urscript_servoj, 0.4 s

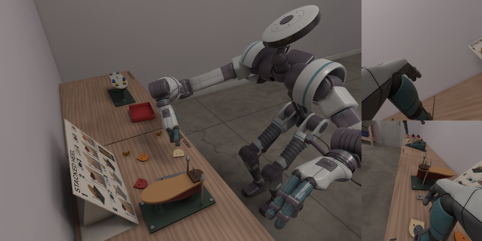R joints 97 32 -47 99 86 -83 -3, 732 -15 98, -24 12 -96, 46 89 0, 38, tips 22 18 143, 22 98 145, 9 55 92. L joints 52 61 18 117 44 -63 24, 743 561 281, 61 9 -78, -77 -11 -62, 119, tips 21 14 152, 30 -130 154, 6 -130 154. Torso joints 289. Base. Camera 1097 730 761, -38 -74 -56, -88 47 -3
servoj([1.6859, 0.5589, -0.8166, 1.7201, 1.5047, -1.4440, -0.0448]) # right
rq_move(173) # right
set_thumb([0.022, 0.018, 0.143]) # right
set_index([0.022, 0.098, 0.145]) # right
set_middle([0.009, 0.055, 0.092]) # right
servoj([0.9061, 1.0616, 0.3097, 2.0410, 0.7600, -1.1028, 0.4139]) # left
rq_move(0) # left
set_thumb([0.021, 0.014, 0.152]) # left
set_index([0.030, -0.130, 0.154]) # left
set_middle([0.006, -0.130, 0.154]) # left
set_torso([0.289])
set_base([0.000, 0.000, 0.0000])

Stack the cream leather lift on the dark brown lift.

servoj([1.6144, 0.5567, -0.8309, 1.6778, 1.5161, -1.4269, -0.2045]) # right
rq_move(174) # right
set_index([0.023, 0.097, 0.145]) # right
set_middle([0.009, 0.055, 0.093]) # right
servoj([0.9069, 1.0623, 0.3087, 2.0417, 0.7589, -1.1043, 0.4149]) # left
set_thumb([0.021, 0.013, 0.152]) # left
set_base([0.000, 0.000, 0.0002])
